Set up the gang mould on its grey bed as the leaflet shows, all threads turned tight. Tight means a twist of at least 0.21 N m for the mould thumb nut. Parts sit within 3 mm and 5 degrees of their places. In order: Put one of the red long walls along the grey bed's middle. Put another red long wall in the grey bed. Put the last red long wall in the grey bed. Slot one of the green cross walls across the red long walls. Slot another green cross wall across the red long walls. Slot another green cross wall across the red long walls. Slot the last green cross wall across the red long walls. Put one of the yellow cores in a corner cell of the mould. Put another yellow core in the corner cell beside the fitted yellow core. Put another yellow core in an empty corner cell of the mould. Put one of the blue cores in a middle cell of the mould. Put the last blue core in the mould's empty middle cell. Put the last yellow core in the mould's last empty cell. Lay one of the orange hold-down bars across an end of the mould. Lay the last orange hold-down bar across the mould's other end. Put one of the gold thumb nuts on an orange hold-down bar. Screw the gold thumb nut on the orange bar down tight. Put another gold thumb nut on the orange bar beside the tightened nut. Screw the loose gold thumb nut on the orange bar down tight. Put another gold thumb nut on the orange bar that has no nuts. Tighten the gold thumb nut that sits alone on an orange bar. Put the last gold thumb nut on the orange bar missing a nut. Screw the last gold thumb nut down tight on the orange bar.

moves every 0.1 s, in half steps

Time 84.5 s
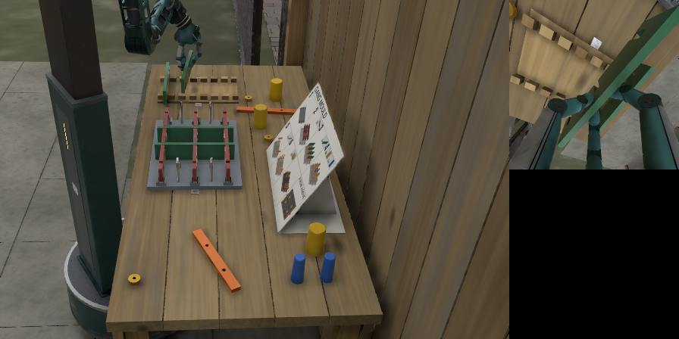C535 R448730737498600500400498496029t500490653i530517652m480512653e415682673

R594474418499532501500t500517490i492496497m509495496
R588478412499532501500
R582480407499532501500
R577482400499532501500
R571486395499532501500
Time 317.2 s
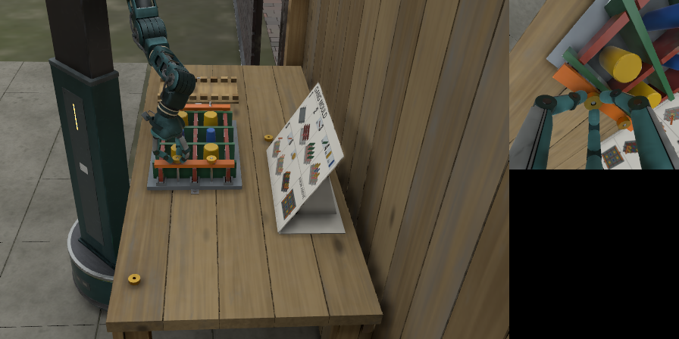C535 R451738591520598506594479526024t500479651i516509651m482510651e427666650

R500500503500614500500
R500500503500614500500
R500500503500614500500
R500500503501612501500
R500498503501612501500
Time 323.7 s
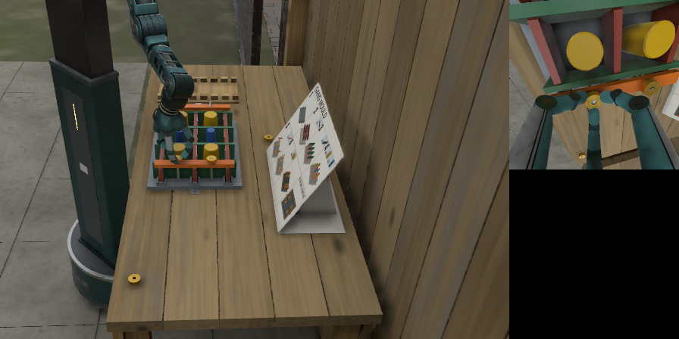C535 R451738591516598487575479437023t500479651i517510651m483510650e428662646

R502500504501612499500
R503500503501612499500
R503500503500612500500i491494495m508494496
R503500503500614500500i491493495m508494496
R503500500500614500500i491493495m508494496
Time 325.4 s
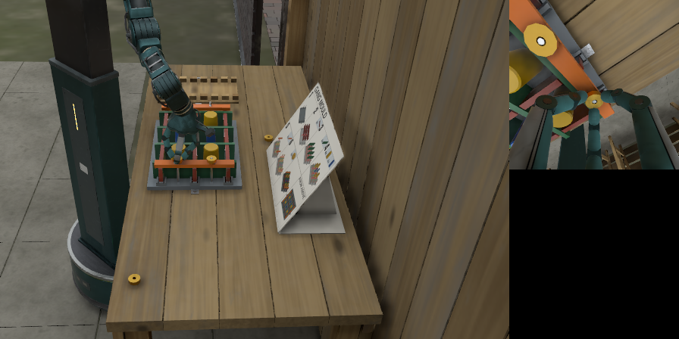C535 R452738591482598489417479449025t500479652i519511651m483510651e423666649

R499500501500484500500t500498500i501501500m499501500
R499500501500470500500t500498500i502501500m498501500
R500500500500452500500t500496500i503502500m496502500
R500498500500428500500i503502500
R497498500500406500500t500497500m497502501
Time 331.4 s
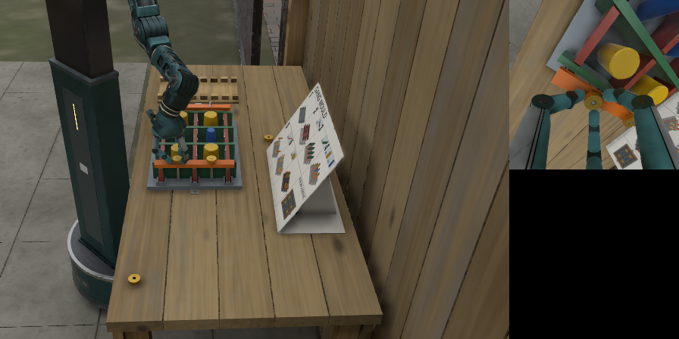C535 R451738591517598506593482532034t500475652i521512652m478513652e428665650

R501500499497394500500m498501500
R500500500500396500500t500498500i502501500
R500500500500396500500t500498501i502501501
R500500500500394500500m499501501
R500500500499398499500
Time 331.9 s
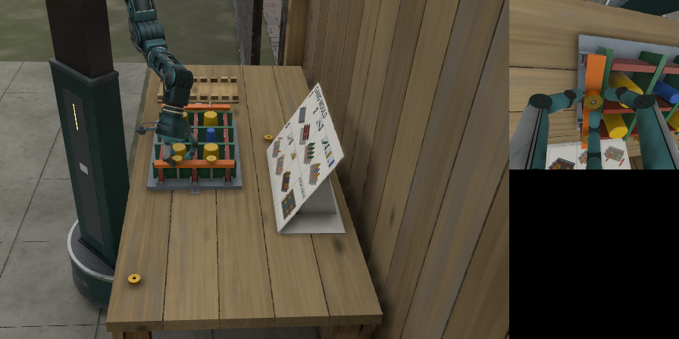C535 R452738591504598518524482595040t500471652i524514652m476514652e424671656

R501500499499414499500
R500500500500436500500
R500500500500464500500
hold
hold
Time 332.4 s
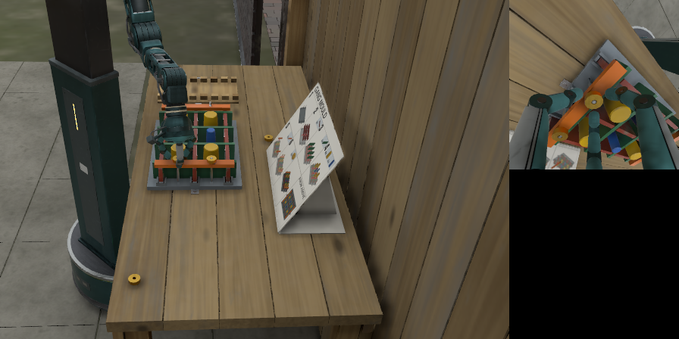C535 R452738591496598517476483595041t500471653i525514653m475514653e422673657

hold
R499500501500502500500t500506500i495497500m506497500
R499500501500506500500t500512500i490494500m511494500
R500500500500512500500t500510500i492495500m508495500
R500500500500520500500t500504498i494496497m506496497
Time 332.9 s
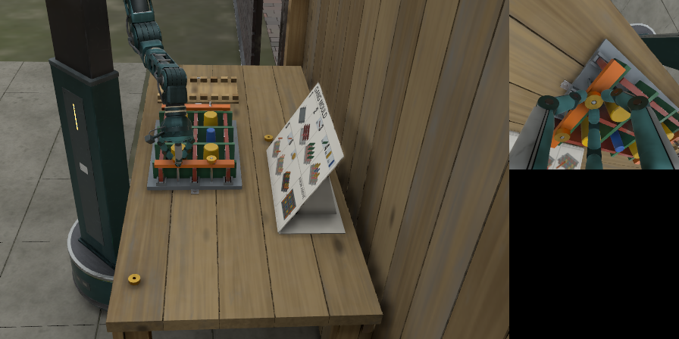C535 R452738590497598517482483597026t500479654i519511654m482510654e422673657

R499500501500538500500t500506496i491495495m508495495
R499502501500556500500t500510494i486492492m513492492
R497500500500578500500i488493493m512493493
R497500500501596501500t500506497i493496496m507496496
R497500500501604501500
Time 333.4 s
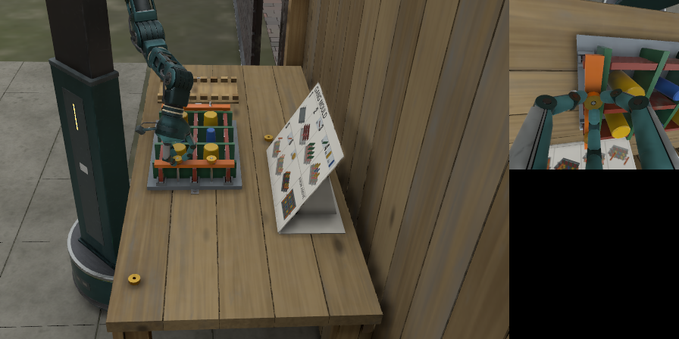C535 R452738591508598516547482586024t500479652i517510651m483510652e424671656

R496498502500604500500t500507497m508495496
R497498503500604500500t500508497i491494496m509494495
R497498503500604500500t500509496i490494495m511493494
R497498503501604501500t500508497i491494496m510494495
R497498503501604501500t500507498i493495497m508495496
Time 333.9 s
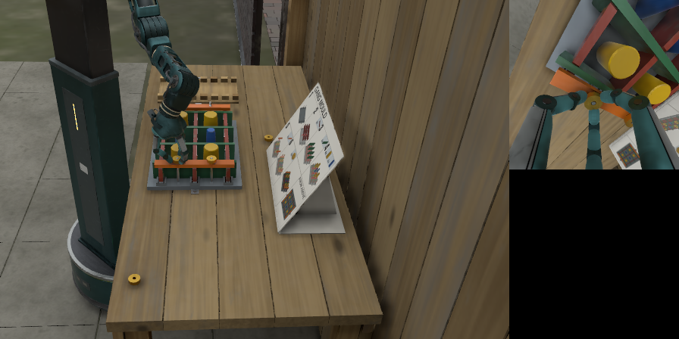C535 R452738591517598501598483510024t500479651i517510651m483510652e428665650

R499498504500604500500t500508497i491494496m509494495
R499498504500600500500t500509497i490493495m511493495
R499498504501584499500t500509496i489493494m512492494
R497498503501564499500m512492494
R497498503501536499500
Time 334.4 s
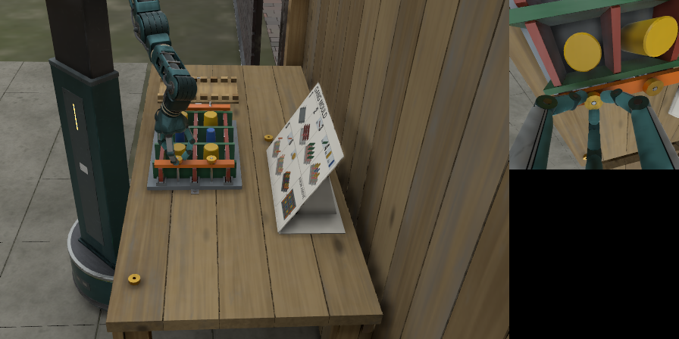C535 R451738591513598489578483439024t500479651i517510652m483510652e430659644

Rm511492494
hold
hold
R497498503500498500500t500504498i494496497m506496497
R497498503500496500500t500499500i499500500m501500500
R497498503500490500500i501500500m499500500
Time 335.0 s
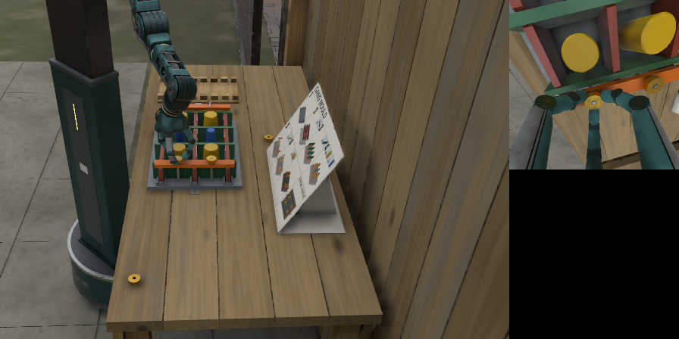C535 R451738591513599489578483439026t500478652i518511652m482511652e430658643

R497500503501484499500t500498500i501501500m499501500
R499500501500470497500t500498500i501501499m499501499
R500500497499454499500t500497500i502501499m499501499
R503500497499430499500t500499500
R503500497500412500500
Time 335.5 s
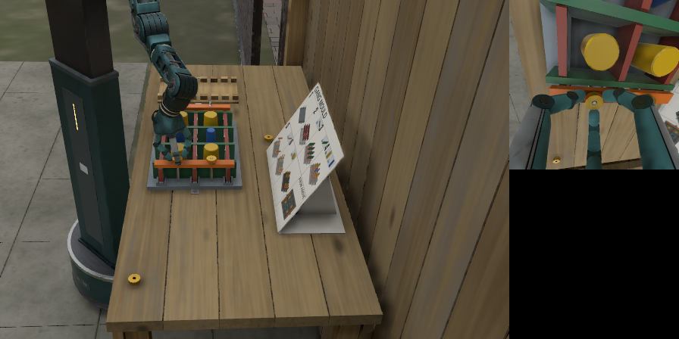C535 R451738591517598497596482478032t500476652i521512651m480512652e429661645

R501500499500404500500t500499500m498501500
R501500499500402500500i501501501
R500500500499402501500t500498501m498501501
R500500500497404503500
R500502500492404506500
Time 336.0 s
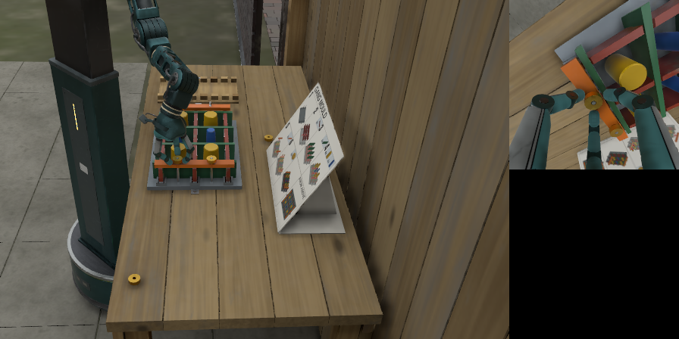C535 R451738591512599510576484563036t500474652i522513652m477513653e427668653

R503504503488402510500
R504504504482402511500
R502500504482406508500i501500500
R497500503486422503500
R497500500492442500500
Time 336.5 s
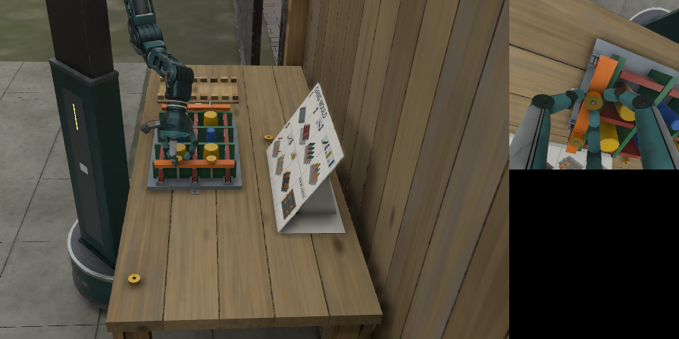C535 R452739591500600500505500600036t500474653i523513652m477513653e421677665

R499500499497468500500
hold
hold
hold
hold
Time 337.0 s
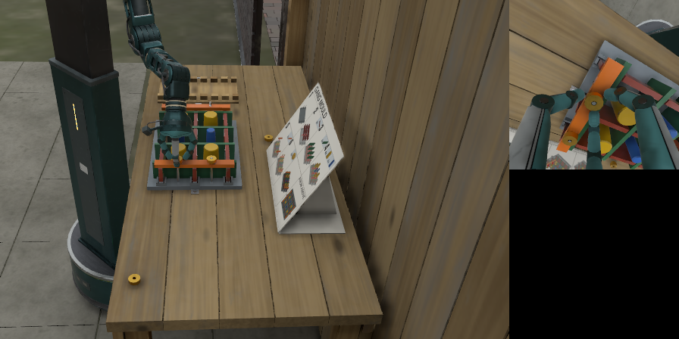C535 R452739591500600500497500600036t500474653i523513652m477513653e420678667

hold
Rt500505500i496498500m505497500
hold
Rt500505500i496498500m505497500
Rt500505500i496498500m505497500
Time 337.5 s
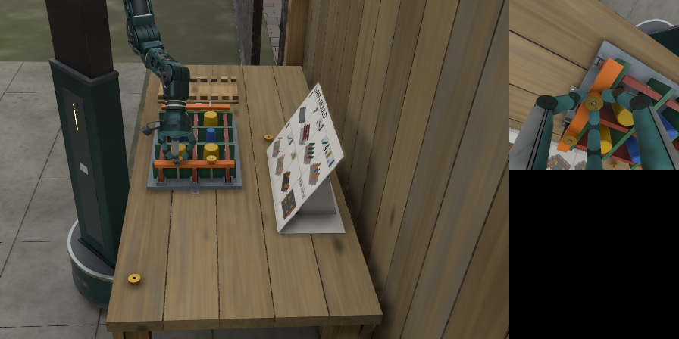C535 R452739591500600500497500600027t500478653i519511652m481511653e420678667

Rt500501500i496498500m501500500
Ri496498500
Rt500510496i489494495m513493494
Rt500519491i480488488m524486486
Rt500520490i480488487m524486485
Rm522487486
R500500500500512500500
R499500499500534500500
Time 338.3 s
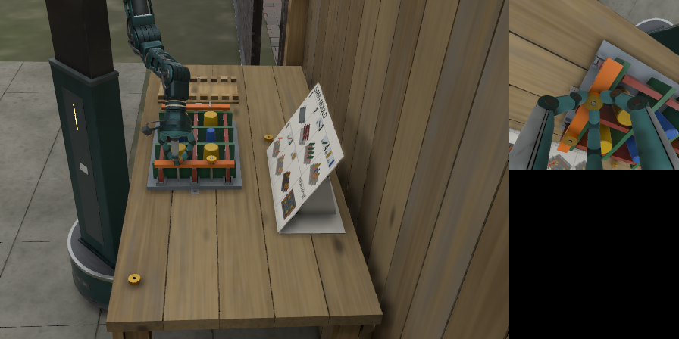C535 R452739591500600500500500600022t500480652i516509652m483510652e420678667

R500500500501564499500t500520490i480488487m523486486
R500500500501592499500t500522489i477486485m526484483
R500500500501610501500t500524486i474485482m528483480
R500500500501616501500t500525486i473484481m529482479
R497500500500604503500i473484481m529482479
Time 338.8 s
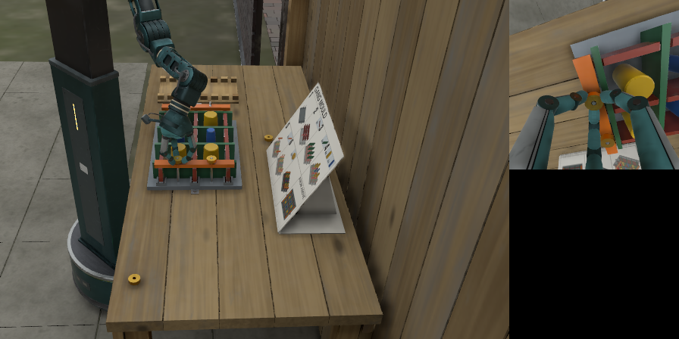C535 R452739590501600500574499567022t500481652i517510652m484509652e429670657

R499498504501584501500i472483480m528483480
R499498507500556500500
R500498506500526500500
R502498504t500522488i470482479m529483480
Ri472483480m530482479
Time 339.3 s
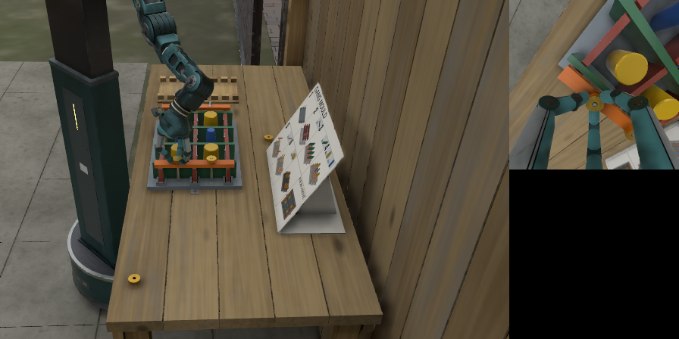C535 R451739591500600500595501531022t500483651i517510651m482510652e434662650

R503498500501502499500
hold
hold
R503500500500522500500
R503500500500540500500
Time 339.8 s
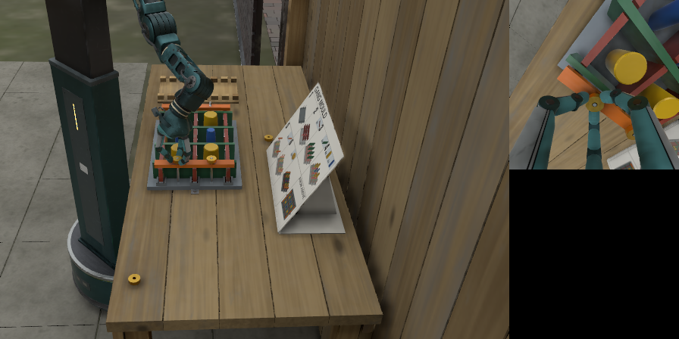C535 R451739591500600500597500525022t500483651i517510651m482510652e435660648

R503500500500538500500
R501500499500528500500
R501498499501516499500i472485481
hold
Ri473485482
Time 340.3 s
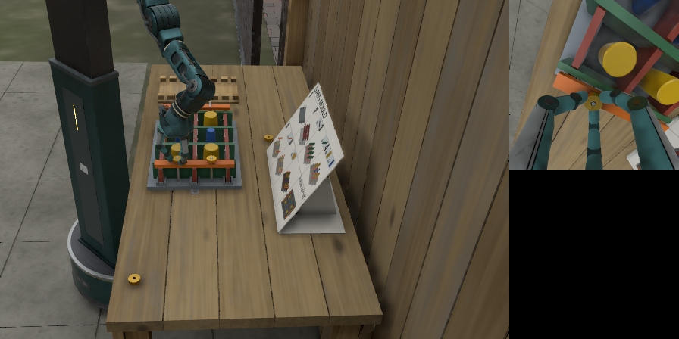C535 R452739591500600500600500505022t500480652i516509651m483510652e438653643

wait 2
Rt500513494i485492492m516490491
Rt500499500i499500500m501500500
Ri501500500m499500500
R497500500t500499500i501501500m499501500
Rt500499499i501501499m499501499
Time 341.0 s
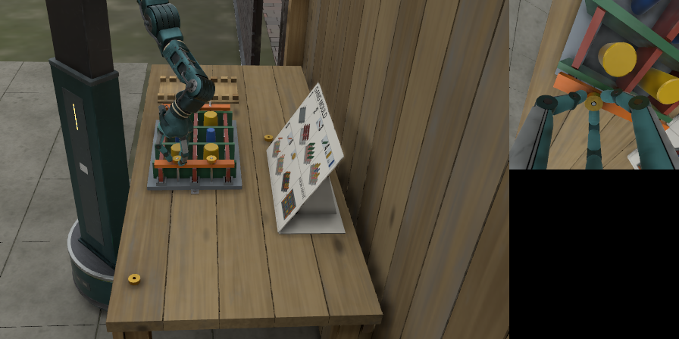C535 R451739591500600500600500505027t500478652i518511652m480511653e438653642

Rt500497499i502501499m499501499
Rt500493500i506504500m494503499
Ri507504501m493504500
Ri505503501m495503500
Rm498501500
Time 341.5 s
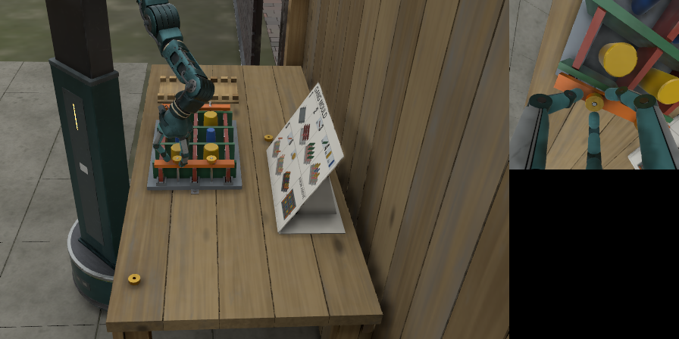C535 R451739591500600500600500504042t500471652i525514652m474515652e438653642

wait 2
R500496500m501500500
R500488500
R509476508500496500500
R522466520500490500500
R545468543500478500500
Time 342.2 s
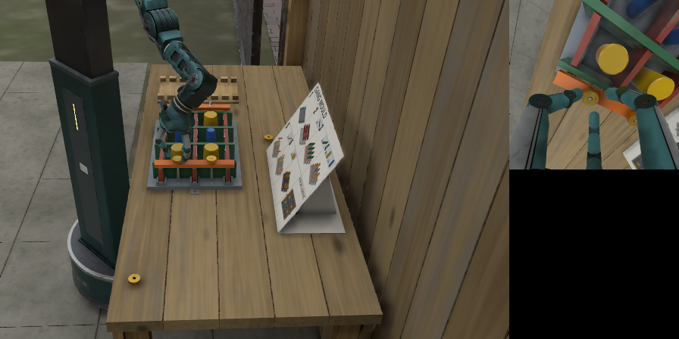C535 R454734593500600500600500508041t500471652i525514652m475514652e437659647

R568482568500464500500
R582494585500450500500
R584498592500440500500
R578500595500432500500
R573500596500428500500
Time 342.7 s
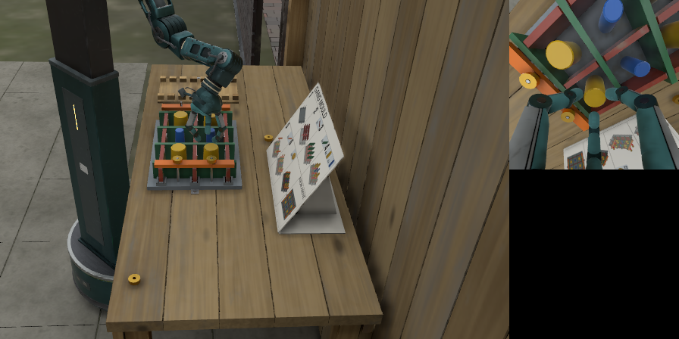C535 R474731615500600500584500553041t500471652i525514652m475514652e439671668

R568500597501428499500
R563500598501428499500
R557500598500428500500
R556500599500428500500
R552500604501428499500
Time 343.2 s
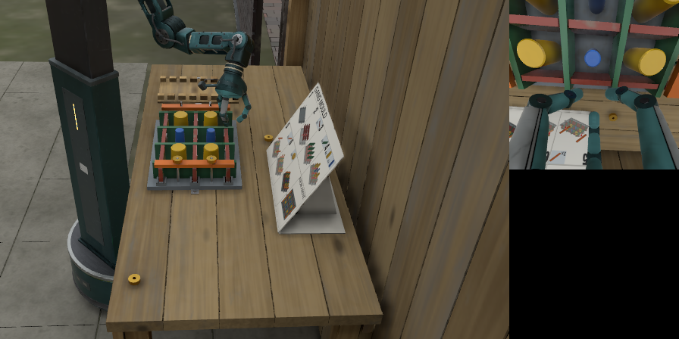C535 R491731642499600500531501595041t500471652i525514652m475514652e437678685

R548500608501428499500
R544500613501430499500
R541500616501436499500
R535500610501446499500
R527500598501456499500
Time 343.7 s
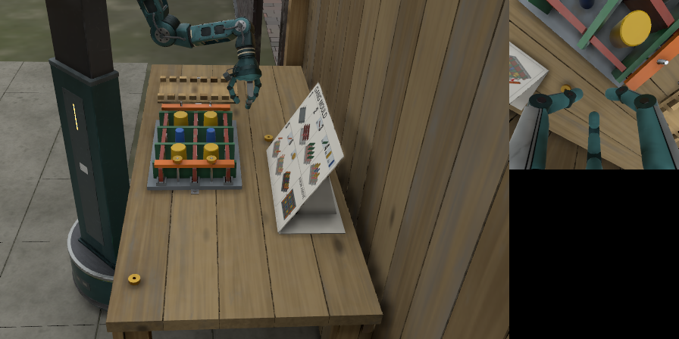C535 R502731672500600499470501595041t500471652i525514652m475514652e432682697

R521500578501468499500
R514500556503480500500
R507500534503490500500
hold
hold
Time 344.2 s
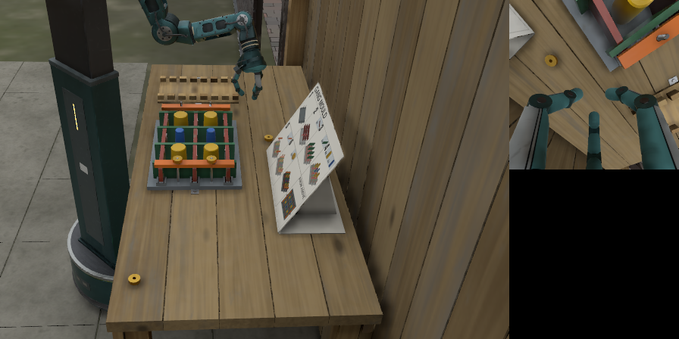C535 R506731686500600500453500589041t500471652i525514652m475514652e432682701

hold
R500500500
hold
B497500501
B491500502
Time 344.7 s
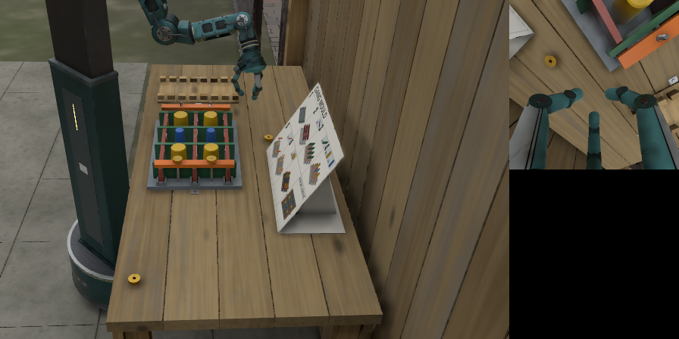C535 R505731685500600500454500589041t500471652i525514652m475514652e432682701

B484500504
B477500505
B471500507
B465500509
B460500510
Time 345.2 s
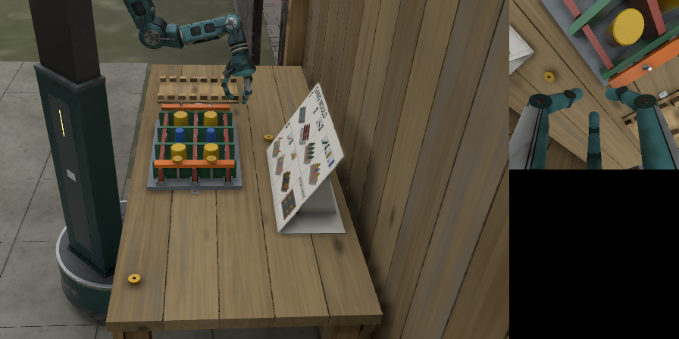C535 R495731676500600500452500588041t500471652i525514652m475514652e423682691

B455499511
B450499512
B445499512
B440499512
B437499514
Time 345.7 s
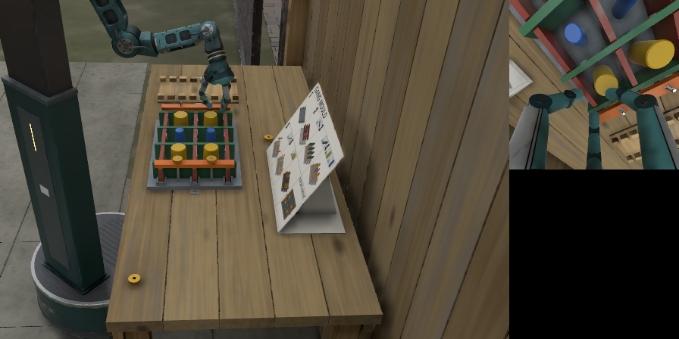C535 R477731659500600500448500585041t500471652i525514652m475514652e404682672

B434499514
B432499515
B429499516
B428499516
B427499516
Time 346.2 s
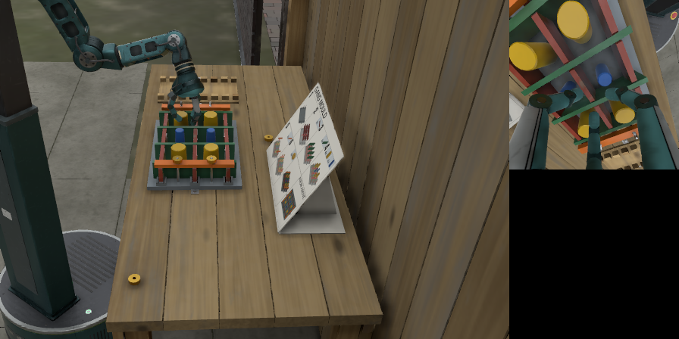C535 R453731635500600500443500582041t500471652i525514652m475514652e381682644

B427499516
B427499517
B429499516
B430499516
B432499515
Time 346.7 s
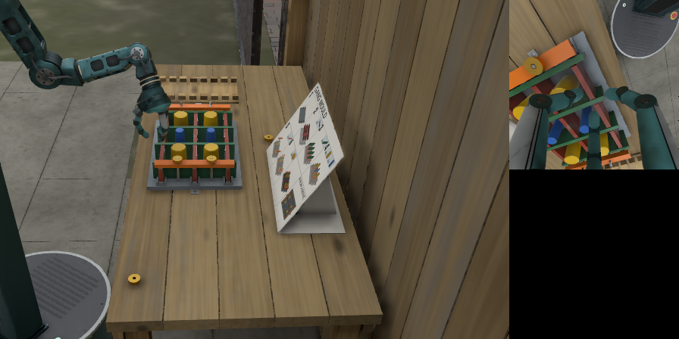C535 R431731609500600501438500578041t500471652i525514652m475514652e358682613

B435499515
B438499514
B442499513
B446499512
B450499510
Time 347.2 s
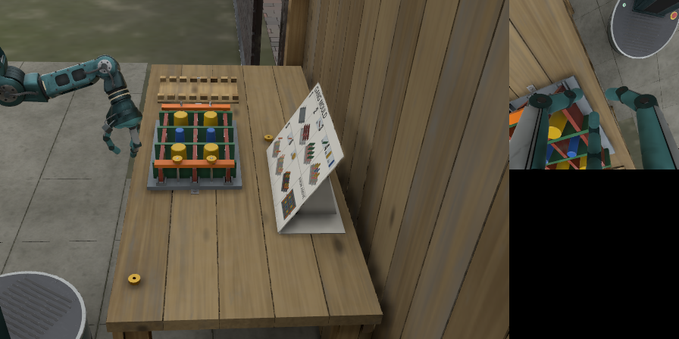C535 R414731587500600501434500575041t500471652i525514652m475514652e340682586

B455499509
B461499508
B467499507
B473500505
B480500503
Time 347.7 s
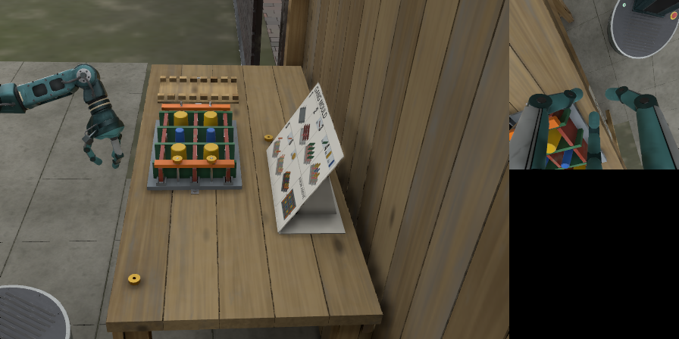C535 R405731573500600501432499573041t500471652i525514652m475514652e330682570

B486500503
B492500503
B498500500
B503500495
B506500489
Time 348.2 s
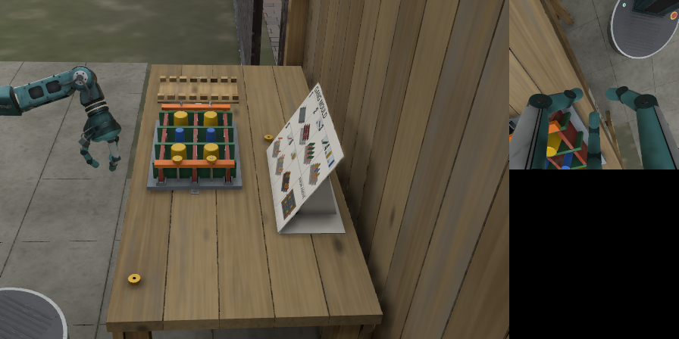C535 R404731571500600501432500573041t500471652i525514652m475514652e329682566

B510500482
B513499474
R501500499 B516499467
B519499462
B522499457
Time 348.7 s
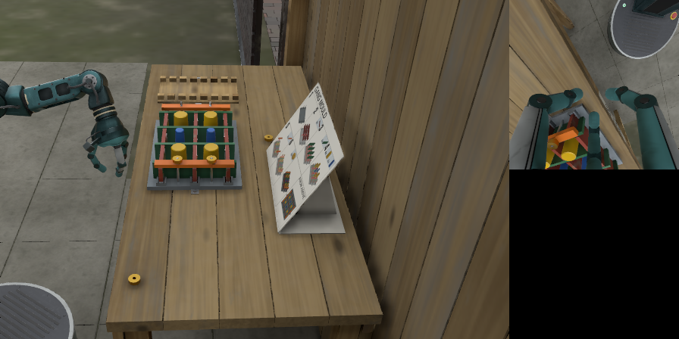C535 R411731564500600501441500581041t500471652i525514652m475514652e335682569

B524499451
B527498445
B530498440
R501502499 B532498436
B533498433
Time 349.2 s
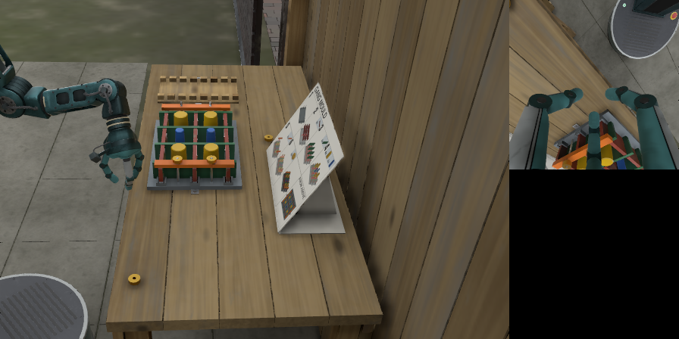C535 R422731550500600501461500592041t500471652i525514652m475514652e349682571

B535497428
B537497424
B539497422
B539497420
B540497417
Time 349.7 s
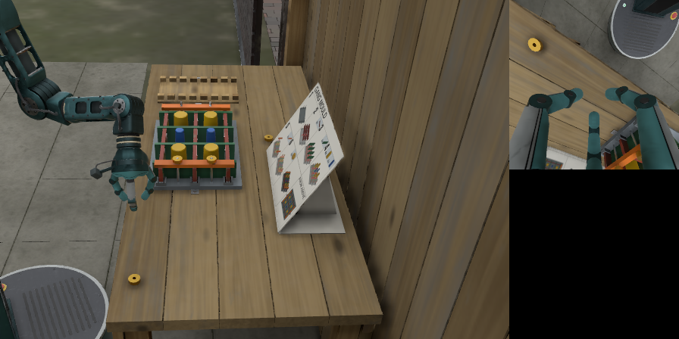C535 R431731528500600500490500600041t500471652i525514652m475514652e367682570

B541496416
B541496416
B540496418
B540496419
B540496420
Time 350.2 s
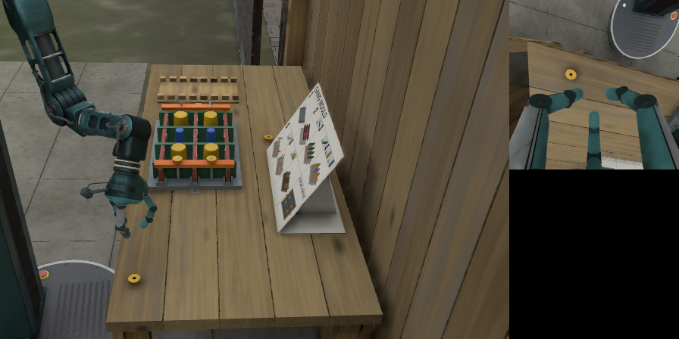C535 R433731502500600500522500597041t500471652i525514652m475514652e385682563

B539496422
B537497425
B536497428
B534497430
B532497434
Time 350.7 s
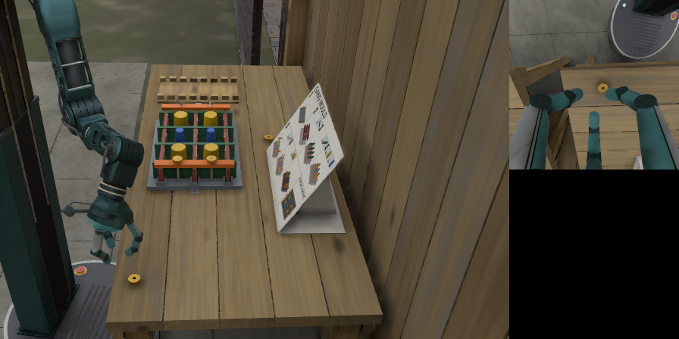C535 R427731480500600500549500587041t500471652i525514652m475514652e399682551

B530497440
B528498446
B525498452
B523498457
B520498463
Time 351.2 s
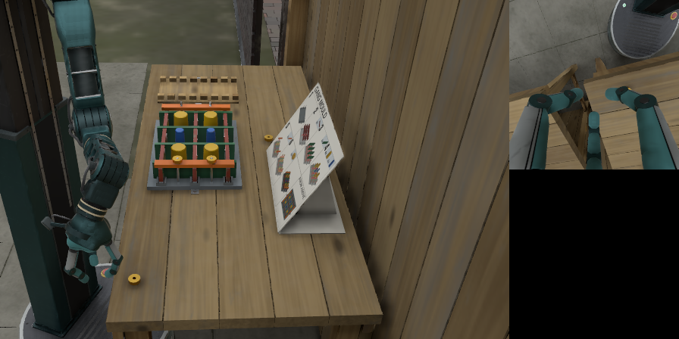C535 R419731465501600500566499575041t500471652i525514652m475514652e407682540

B517499469
R501498501 B514499475
B510499480
B507499486
R499500501 B504499491
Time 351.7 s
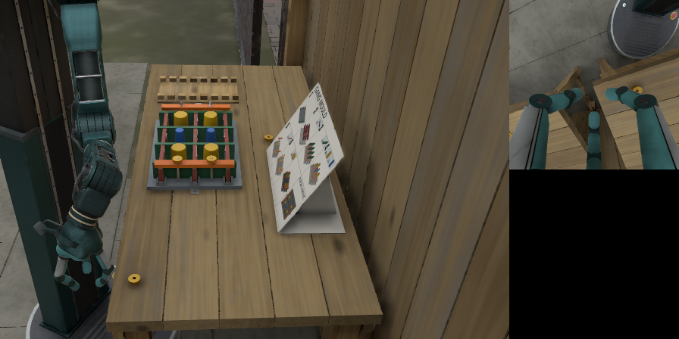C535 R417731460501600500572500569041t500471652i525514652m475514652e410682535

hold
hold
R512506514t500499500m499500500 B500500500
R527514527500498500500
R540524545
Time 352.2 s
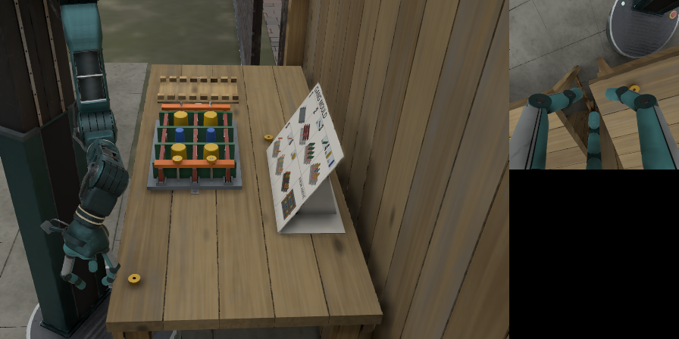C535 R420733464501600500571500570042t500471652i525514652m474515652e411683537

R551534560501498499500
R556542575501496499500
R555546585500496500500
R544546583499496501500
R532546569
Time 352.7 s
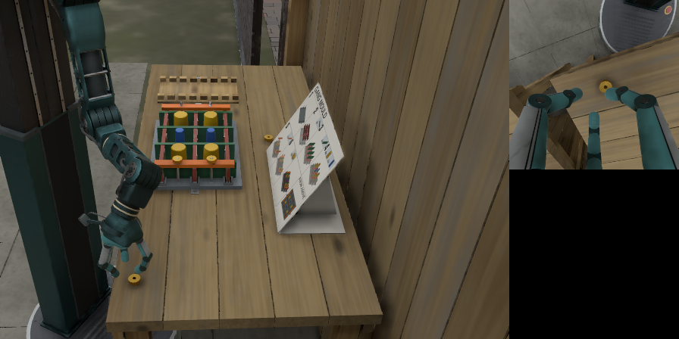C535 R434745484500600500569500572042t500470652i525514652m474515652e410686551

R519542542500498500500
R508538518
R502522504
hold
hold
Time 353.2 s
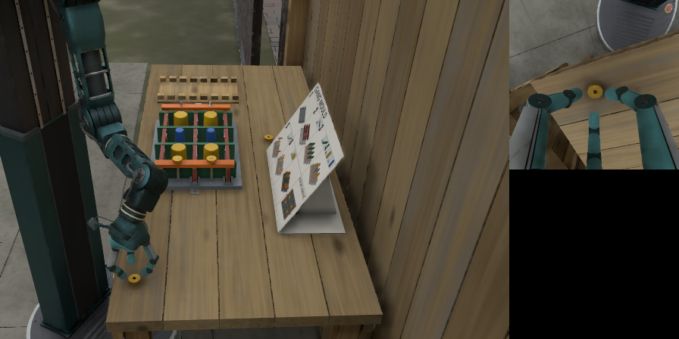C535 R435751488500600500569500573042t500470652i525514652m474515652e409687554

hold
hold
R500506500
R500512503
R500516503
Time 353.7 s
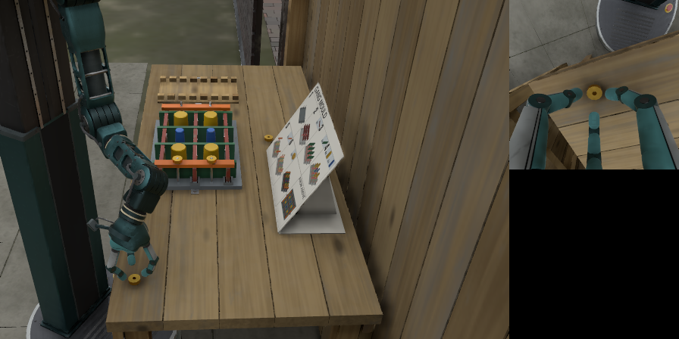C535 R435753489500600500569500573042t500470652i525514652m474515652e409687554

R499520501
R500522500
R500522500
R500520500
R500516500
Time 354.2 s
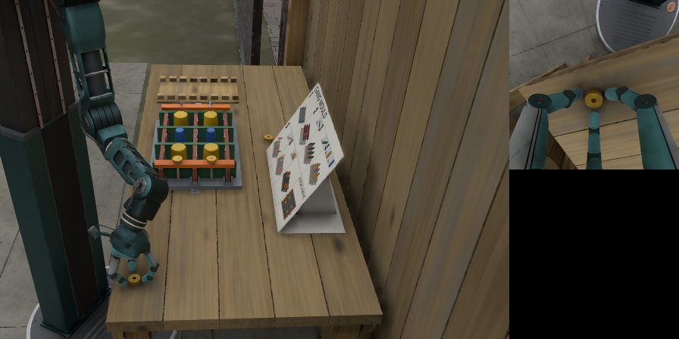C535 R435759489500600500569500573042t500470652i525514652m474515652e409686554

R501512499
R501508499
R500504500
hold
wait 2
Rt500504500i496498500m504498500
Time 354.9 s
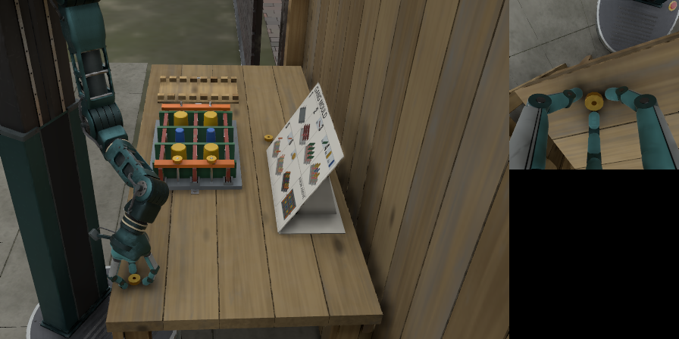C535 R435760489500600500569500573042t500470652i525514652m474515652e410686553

hold
Rt500504500i496498500
Rt500504500i496498500m504498500
Rt500504500i496498500m504498500
Rt500504500i496498500
